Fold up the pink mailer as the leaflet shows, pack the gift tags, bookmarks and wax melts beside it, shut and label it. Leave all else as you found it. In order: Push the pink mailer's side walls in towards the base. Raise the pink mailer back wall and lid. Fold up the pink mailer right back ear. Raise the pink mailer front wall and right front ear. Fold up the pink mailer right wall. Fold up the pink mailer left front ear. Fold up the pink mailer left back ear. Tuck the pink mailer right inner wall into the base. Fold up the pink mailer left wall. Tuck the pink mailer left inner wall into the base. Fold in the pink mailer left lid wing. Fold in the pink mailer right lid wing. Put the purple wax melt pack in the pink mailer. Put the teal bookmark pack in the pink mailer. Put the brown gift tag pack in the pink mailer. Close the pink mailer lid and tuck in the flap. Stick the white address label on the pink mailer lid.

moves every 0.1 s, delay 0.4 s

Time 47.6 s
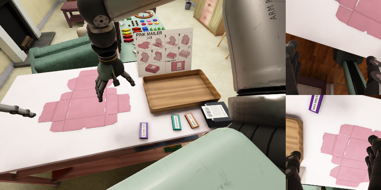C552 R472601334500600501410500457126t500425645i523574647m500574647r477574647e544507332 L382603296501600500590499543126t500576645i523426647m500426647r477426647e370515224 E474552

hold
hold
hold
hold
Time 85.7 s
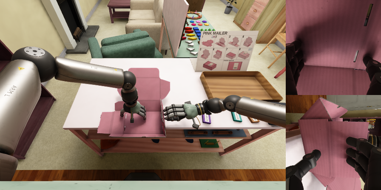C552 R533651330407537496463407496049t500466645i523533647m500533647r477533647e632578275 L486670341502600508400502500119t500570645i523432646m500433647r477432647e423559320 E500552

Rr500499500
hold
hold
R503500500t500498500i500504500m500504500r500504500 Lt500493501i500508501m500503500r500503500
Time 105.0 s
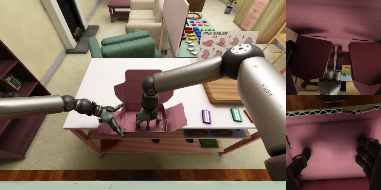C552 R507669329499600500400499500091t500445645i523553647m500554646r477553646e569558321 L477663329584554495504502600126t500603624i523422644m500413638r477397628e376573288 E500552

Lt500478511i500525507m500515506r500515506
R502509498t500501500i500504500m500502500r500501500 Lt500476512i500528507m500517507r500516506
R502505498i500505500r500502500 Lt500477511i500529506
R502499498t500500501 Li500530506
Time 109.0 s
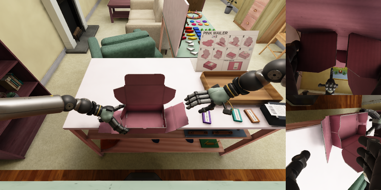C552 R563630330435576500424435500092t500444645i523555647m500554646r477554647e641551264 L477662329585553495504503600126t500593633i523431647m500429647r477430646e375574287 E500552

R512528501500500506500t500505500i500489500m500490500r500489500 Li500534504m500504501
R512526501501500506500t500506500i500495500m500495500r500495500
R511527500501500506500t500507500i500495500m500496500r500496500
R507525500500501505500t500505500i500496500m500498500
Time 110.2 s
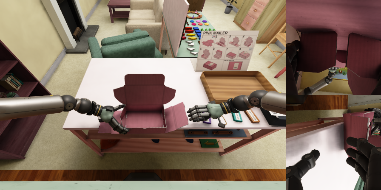C552 R570658331420559499441420500052t500463645i523533647m500533646r477533647e637563270 L477662329585553495504503600126t500593633i523431647m500429647r477430646e375573287 E500552

R477485499500500505500
R476486500500500504500e498500504
R475487499500500503500e497499506 Le502498503
R474490499500500502500e496501508
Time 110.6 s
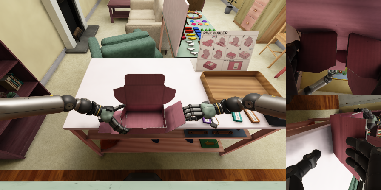C552 R558654331413550499450413500049t500466645i523532646m500532646r477532646e637566271 L477662329585553495504503600126t500593633i523431647m500428647r477430646e375573287 E500552

R473494499501500502500
R473499499
R473502499500500499500
R476503499500500496500 Lt500478511i500537504r500510503
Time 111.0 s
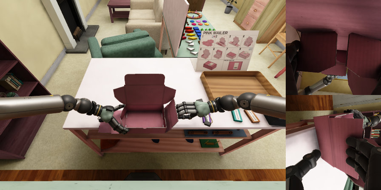C552 R547649331411545499455411500049t500466645i523532646m500532646r477533646e636566272 L477662329585553495504503600126t500593633i523431647m500428647r477430646e375573287 E500552

R479503499500500493500
R486503499500500489500
R490502499500500485500r500501501
R492502499500500483500m500501501r500502501
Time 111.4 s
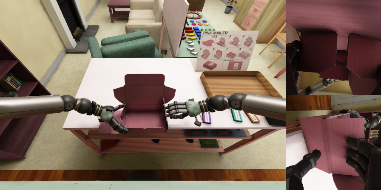C552 R536649331411545499455411500049t500466645i523533646m500532646r477533646e634568276 L477662329585553495504503600126t500594633i523431647m500428647r477430646e375573288 E500552

R493502499500499483500
R495501499500499485500e489487518
R497501499500500489500e491489514
R498501499500500494500
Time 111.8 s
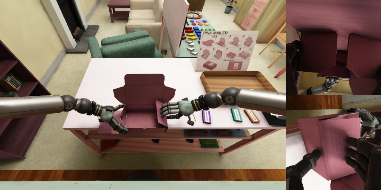C552 R531650331420560500440420500049t500466645i523533646m500532646r477532646e631566280 L476662329585553495504503600126t500593633i523431647m500428647r477430646e375573288 E500552

hold
R500500499m500500499
hold
R500500499500500499500t500502500i500499501m500497500r500498500
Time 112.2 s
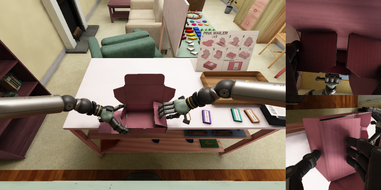C552 R529651331432573500427432500050t500466645i523533646m500533647r477534647e628561286 L477662329585553495504503600126t500593633i523431647m500428647r477430646e375573288 E500552

R500502498501500496500t500505499i500496500m500495500r500495499
R500503498501500492500i500495500
R500505497501500487500t500505500m500495500r500495500
R500507497502500484500t500505500i500495500m500495500r500495500
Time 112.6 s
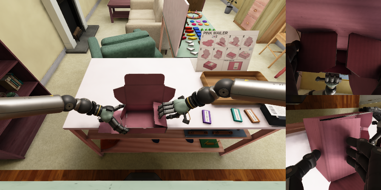C552 R529651331433574500426433500050t500466645i523533646m500533646r477534647e628561287 L477662329585553495504503600126t500594633i523431647m500428647r477430646e375573288 E500552

R500508496502500482500i500495500m500495500
R501507496502500482500t500505500i500499500m500498500r500499500
R501507496502500482500t500505500m500501500r500501500
R501508496502500482500m500501500r500501500
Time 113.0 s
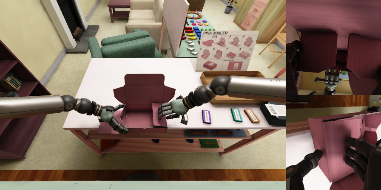C552 R529653331444583501417444499043t500470645i523531647m500530647r477530647e626559290 L477662329585553495504503600126t500594633i523431647m500428647r477430646e375573288 E500552

R501511495503500482500t500505500e465492528
R500512496503500484500t500505500i500499500
R500512496503501487500i500499500
R501514495503501490500t500504500
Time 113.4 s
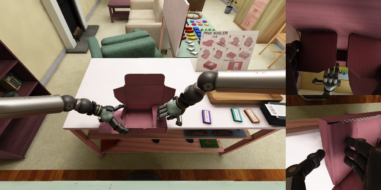C552 R530656330466594504406466498037t500475645i523531647m500530647r477529647e617555299 L477662329585553495504503600126t500594633i523431647m500428647r477430646e375573288 E500552

R501514495503501491500t500504500i500499500
R500513495503501492500t500504500
R500511496503500493500t500504500
R500510496502500494500t500504500
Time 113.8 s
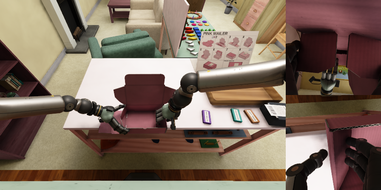C552 R530660329484598508401484497034t500480645i523532647m500531647r477530647e605554308 L477663329585553495504503600126t500594632i523431647m500428647r477430646e376573288 E500552

R500506497501501496500t500504500
Rt500503499i500498500m500497500r500498500
R501501499500500503500t500509496i500494499m500493499r500494499
R501500499500499506500t500516493i500490498m500490498r500490498
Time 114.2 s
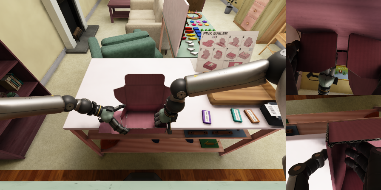C552 R530666328497599513400497498029t500484645i523532647m500531647r477530647e596556313 L477663329585553495504503600126t500594632i523431647m500428647r477430646e376573288 E500552

R502499499500499509500t500517492i500489498m500489498r500490498
R501498500500498511500t500517492i500490498m500490497r500490497
R500497500500498512500m500492498r500492498
R499496499500498512500t500514494i500493499m500492498r500492498e527502483
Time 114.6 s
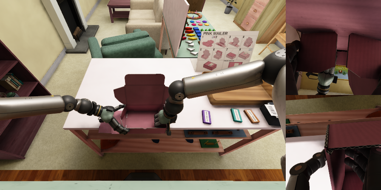C552 R530667327497599514400497498025t500486644i523530646m500529647r477528647e595557313 L477663329585553495504503600126t500594632i523431647m500428647r477430646e376573288 E500552

R499496499500499513500e525501482
R499496499500499512500e524506481
R499497500500499510500e519507484
R499498500500499507500i500494498
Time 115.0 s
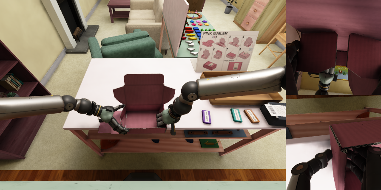C552 R531667327482597513402482496015t500491642i523525646m500524646r477523645e606558307 L476663329585553495504503600126t500594632i523431647m500428647r477430646e375573288 E500552

R498498500500499502500
R497498500501500498500
R497498500501501494500
R497498500500501492500
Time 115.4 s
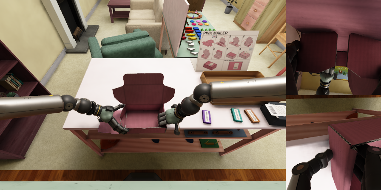C552 R531666327469594513405470495014t500492643i523524646m500523646r477523646e615560300 L476662329585553495504503600126t500594632i523431647m500428647r477430646e375573287 E500552

R497499500500501493500
R497499500500501495500
hold
R498498500501500499500
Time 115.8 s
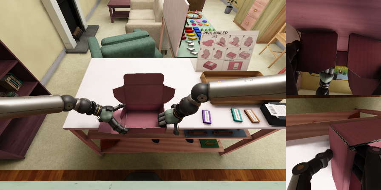C552 R531666327474596513404474495014t500492643i523524646m500523646r477522646e614559301 L476662329585553495504503600126t500594632i523431647m500428647r477430646e375573287 E500552

Rt500515493i500494498m500493498r500493498
hold
Lt500484509i500526504m500502500r500508502
Lt500495503i500509502m500501500r500503501
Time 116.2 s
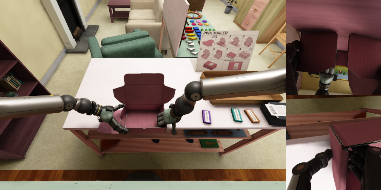C552 R531666327480597513402481496014t500491643i523523646m500522646r477522645e609558305 L476662329585553495504503600126t500594632i523431647m500428647r477430646e375573287 E500552

Lt500501500i500499500m500499500r500499500
Lt500501499
Lm500499501
Lt500500499i500500501m500499501r500500501
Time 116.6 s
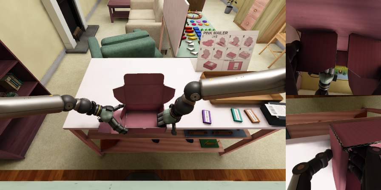C552 R531666327481597514402481496013t500492643i523523645m500522645r477521645e608558306 L476662329585553495504503600126t500594632i523431647m500428646r477430646e375573287 E500552

Lt500502498i500498500m500497499r500498501
Lt500506495i500491497m500491495r500492498
Rt500513494i500493499m500493498r500492498 Lt500507494i500485492m500488491r500485492
Lt500506494i500483489m500484488r500484489
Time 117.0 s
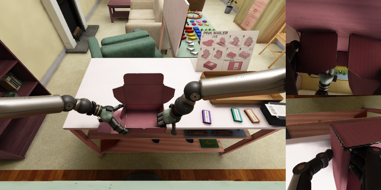C552 R531666327481597514402481496012t500492643i523523645m500522645r477521645e608558306 L476663329585553495504503600126t500597630i523429647m500426646r477428646e375573287 E500552

Lt500503497i500485490r500486489
Lt500500499r500492493
Li500495496m500496498r500496497
hold
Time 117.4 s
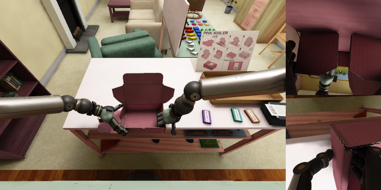C552 R530666327481597514402481496011t500493643i523523645m500522645r477521645e608558306 L477663329585553495504503600126t500602626i523419643m500417641r477417642e375573287 E500552

Lt500501500
L499499499t500500501
L497499500t500499501
L490499501501499502500t500497502
L482500503501498503500t500497503
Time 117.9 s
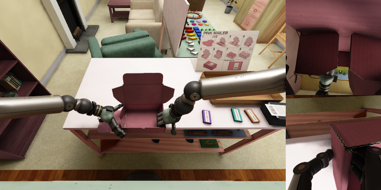C552 R530666327481597514402481496011t500493643i523523646m500522645r477521646e608558306 L477663329585553495504502600126t500601625i523408635m500407634r477407634e375573287 E500552

L476499504501497503500t500497503
L475499504501497503500t500497503
L480499503501498503500t500497503
L487500502501499502500t500497503
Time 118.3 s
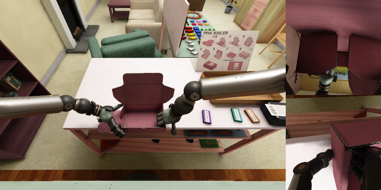C552 R530666327481597514402481496011t500493643i523523646m500522645r477521646e608558306 L475663329584554496503502600126t500601626i523407634m500407634r477407634e374572286 E500552

L493499501501499501500t500497503
Lt500497502
hold
hold
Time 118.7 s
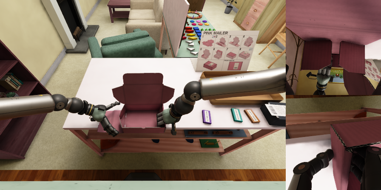C552 R531666327481597514402481496011t500493643i523523646m500522645r477521646e608558306 L465663332582558500499501600126t500598629i523407634m500407634r477407634e371570282 E500552

hold
hold
L500500498
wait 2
Ri500492497m500492498r500491497 L501499499
hold
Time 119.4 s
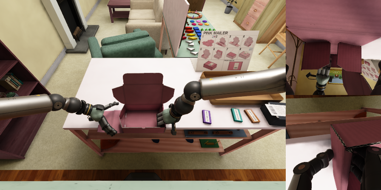C552 R530666327481597514402481496011t500493643i523523646m500522645r477521646e608558306 L463663332581558501498500600126t500594632i523407634m500407634r477407634e370569281 E500552

L500497498500500501500i500502501m500501500r500502501
L497489495500500502500t500496503i500506504m500505503r500505504
L493479490500500503500t500493506i500509507m500508506r500509506
L491469486499499505500t500490508i500511508m500511508r500511508
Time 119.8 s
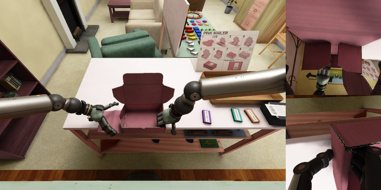C552 R530666327481597514402481496011t500493643i523522646m500522645r477521646e608558306 L463663332581558501498500600126t500594632i523407634m500407634r477407634e370569281 E500552

L494463485496498508500t500489508i500511507m500512508r500512508e489476486
L509470492491495512500t500488508i500511507m500512508r500512508
L524479502486492515500t500488506i500511504m500512505r500512505
L533485507483490517500t500488504i500511503m500512503r500512503
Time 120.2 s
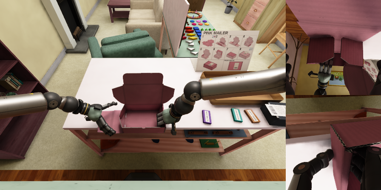C552 R530666327481597514402481496011t500493643i523522645m500522645r477521645e608558306 L460657329579561501498500600126t500591635i523413638m500411637r477412638e367566278 E500552

L535487508482489518500t500489502i500511501m500513501r500512501
L535487508482489519500t500494501i500510500m500510500r500511500
L536486508481488519500i500510500m500509500r500510500e557480553
L536486507481488518500t500499500i500510500m500509500r500510500e561479548
